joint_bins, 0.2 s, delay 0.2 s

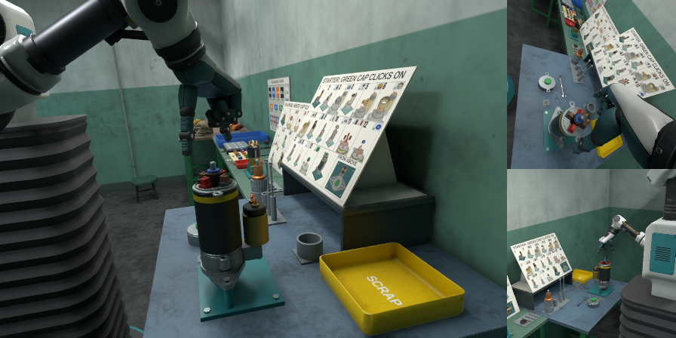R joints 32 50 86 78 -95 -47, 485 -443 280, 0 0 -100, 61 79 0, 72, tips 15 -12 123, 15 106 124, 6 44 74, -10 40 66, -22 39 60. Torso joints 446. Base. Camera 460 -960 361, 17 95 -25, 98 -20 -7

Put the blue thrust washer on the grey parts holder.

127 127 126 127 129 126 122 128 136 125 128 120 125 128 128 128 128 128 128 128 128 128 128 128 128 128
